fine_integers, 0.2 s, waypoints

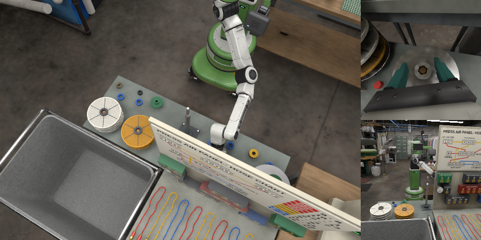R 1046 289 82, 73 29 -62, 37 -93 0, 67. Base. Camera 1382 263 1548, -33 -17 -93, -44 90 -1
104628,28908,8170,-26351,-5065,-12863,6700,0,0,0

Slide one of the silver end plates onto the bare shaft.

104870,28921,6220,-26350,-5057,-12867,2700,-11,1,0
